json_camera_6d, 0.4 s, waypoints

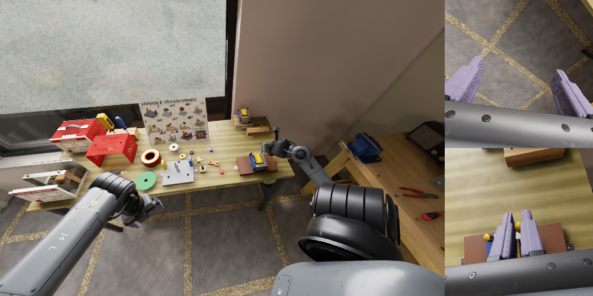R 244 -17 865, -10 -11 99, 99 -11 9, 12. L -296 272 600, 0 61 80, 78 -50 38, 94. Base. Head -58 52. Camera 1671, 0 -62 -79
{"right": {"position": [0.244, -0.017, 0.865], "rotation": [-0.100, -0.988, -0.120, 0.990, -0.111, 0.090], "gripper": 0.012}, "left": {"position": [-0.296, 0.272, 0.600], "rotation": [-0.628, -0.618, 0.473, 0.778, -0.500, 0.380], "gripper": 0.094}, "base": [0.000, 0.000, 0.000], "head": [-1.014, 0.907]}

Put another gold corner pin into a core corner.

{"right": {"position": [0.244, -0.014, 0.870], "rotation": [-0.099, -0.988, -0.121, 0.990, -0.110, 0.091], "gripper": 0.000}, "left": {"position": [-0.296, 0.272, 0.600], "rotation": [-0.628, -0.618, 0.473, 0.778, -0.500, 0.380], "gripper": 0.094}, "base": [0.000, 0.000, 0.000], "head": [-1.013, 0.907]}
